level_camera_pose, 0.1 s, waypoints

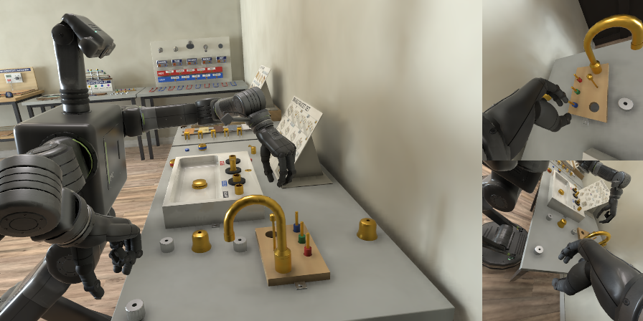R -228 341 452, 0 100 1, 30 -1 95, 42, tips 15 18 124, 24 76 125, 6 76 125, -10 40 66, -22 39 60. L 72 356 848, 0 100 0, -68 -1 73, 22, tips 15 -28 124, 24 -65 125, 6 -66 125, -10 -40 65, -21 -39 59. Base. Camera 519, -2 33 94, 100 6 0
R443585363500600501530499595042t500500500i500500500m500500500r500500500l500500500 L518589462500600500432499573022t500500500i500500500m500500500r500500500l500500500 B500500500

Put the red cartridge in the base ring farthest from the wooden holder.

R443585363501600501530499595043i500499500 L526590443500600499436501577023t500501500i500498500m500499500
